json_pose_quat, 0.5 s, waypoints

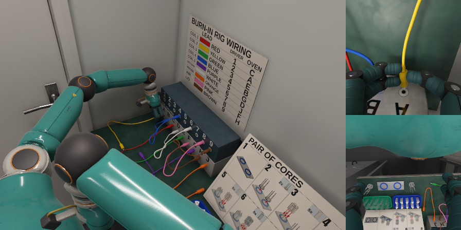R 197 -63 326, 1 0 -100, 0 100 0, 126, tips 0 -75 146, 12 74 147, -12 74 147. L 630 492 34, 14 -14 -98, 9 99 -13, 5, tips 0 12 129, 12 -9 130, -12 -10 131. Base. Camera 169 -317 840, 43 63 -64, 85 -52 6
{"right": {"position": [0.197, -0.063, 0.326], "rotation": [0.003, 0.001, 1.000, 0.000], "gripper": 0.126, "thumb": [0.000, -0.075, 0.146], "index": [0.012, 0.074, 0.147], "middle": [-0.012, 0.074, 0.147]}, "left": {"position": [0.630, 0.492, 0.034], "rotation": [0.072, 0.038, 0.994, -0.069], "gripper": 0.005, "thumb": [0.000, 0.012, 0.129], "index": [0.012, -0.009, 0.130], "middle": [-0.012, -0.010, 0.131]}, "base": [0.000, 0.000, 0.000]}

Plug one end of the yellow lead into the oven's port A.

{"left": {"position": [0.643, 0.491, 0.035], "rotation": [0.072, 0.037, 0.994, -0.069], "gripper": 0.000, "thumb": [0.000, 0.001, 0.123], "index": [0.012, -0.001, 0.126], "middle": [-0.012, 0.001, 0.125]}}
